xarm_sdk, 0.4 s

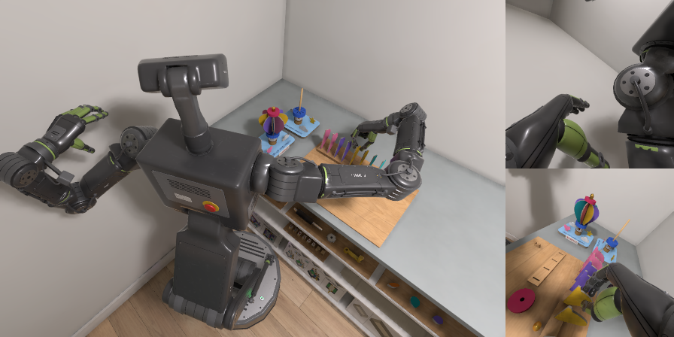R 447 -433 110, -17 9 -98, 41 91 1, 11, tips 15 34 124, 23 60 126, 6 60 125, -10 40 66, -21 39 60. L 9 342 374, 69 14 -71, -73 17 -66, 96, tips 15 12 123, 21 -106 124, 4 -106 125, -13 -107 122, -28 -104 102. Base. Camera -345 -292 879, 57 23 -79, 33 -94 -4
right.set_servo_cartesian([446.9, -432.6, 110.4, 179.4, -11.3, 155.8])
right.set_gripper_position(97)
right.move_thumb(15.2, 33.9, 124.5)
right.move_index(23.5, 59.9, 125.5)
right.move_middle(6.3, 59.9, 124.9)
right.move_ring(-9.8, 40.3, 66.3)
right.move_little(-21.5, 39.1, 60.0)
left.set_servo_cartesian([9.2, 342.1, 373.8, -137.1, 12.9, -91.7])
left.set_gripper_position(850)
left.move_thumb(15.0, 12.0, 123.1)
left.move_index(21.1, -105.7, 124.2)
left.move_middle(4.0, -106.2, 125.3)
left.move_ring(-12.5, -106.9, 121.5)
left.move_little(-28.1, -104.4, 102.2)
base.move(0.0, 0.0, 0.0)

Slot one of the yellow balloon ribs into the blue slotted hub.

right.set_servo_cartesian([446.7, -431.7, 110.9, 179.4, -11.2, 155.7])
right.set_gripper_position(12)
right.move_thumb(15.2, 39.9, 124.5)
right.move_index(23.5, 54.9, 125.5)
right.move_middle(6.3, 55.9, 124.9)
right.move_ring(-10.6, 40.4, 65.8)
right.move_little(-20.7, 38.9, 59.5)
left.set_servo_cartesian([9.0, 342.3, 373.7, -137.1, 12.9, -91.7])
